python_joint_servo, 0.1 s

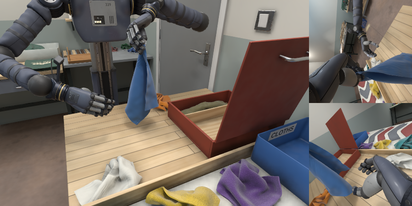R joints 30 46 -48 91 115 -38 1, 511 -96 984, -28 84 -46, 95 32 0, 51, tips 15 14 124, 21 79 125, 4 80 126, -12 80 122, -28 82 109. L joints 68 45 -64 129 61 -64 -20, 478 59 1149, 58 2 -81, -2 100 1, 0, tips 13 -43 123, 22 -48 125, 5 -51 127, -12 -47 122, -28 -49 109. Torso joints 808. Base. Camera 1165 -195 1304, -81 37 -46, 41 91 1
right.servo_j([0.522, 0.800, -0.835, 1.595, 2.009, -0.659, 0.024])
right.gripper.move(0.051)
right.move_thumb(0.015, 0.014, 0.124)
right.move_index(0.021, 0.079, 0.125)
right.move_middle(0.004, 0.080, 0.126)
right.move_ring(-0.012, 0.080, 0.122)
right.move_little(-0.028, 0.082, 0.109)
left.servo_j([1.192, 0.793, -1.112, 2.254, 1.061, -1.118, -0.345])
left.gripper.move(0.000)
left.move_thumb(0.013, -0.043, 0.123)
left.move_index(0.022, -0.048, 0.125)
left.move_middle(0.005, -0.051, 0.127)
left.move_ring(-0.012, -0.047, 0.122)
left.move_little(-0.028, -0.049, 0.109)
torso.move(0.808)
base.move(0.000, 0.000, 0.000)

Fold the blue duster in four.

left.servo_j([1.190, 0.825, -1.102, 2.231, 1.192, -1.056, -0.503])
left.move_thumb(0.020, -0.076, 0.105)
left.move_index(0.018, -0.029, 0.115)
left.move_middle(0.005, -0.036, 0.119)
left.move_little(-0.028, -0.050, 0.109)
